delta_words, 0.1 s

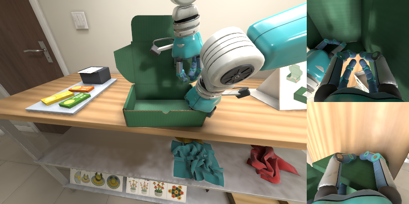R 146 209 289, 13 85 52, -74 43 -52, 16, tips 0 -14 122, 15 0 122, 0 15 121, -15 0 121. L 116 107 335, 26 94 22, -66 1 75, 15, tips 0 15 123, 14 0 123, 0 -14 123, -14 0 123. Base. Head 12 32. Camera 235, 0 53 85, 100 0 0

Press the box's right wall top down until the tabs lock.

R right 0 tipaway 0 close 1t500500500i497500498m499500500r502500499 L right 21 down 4 away 3 tipnear 1 ccw 2 tipleft 1 open 1t500500500i500500500m500500500r499500500
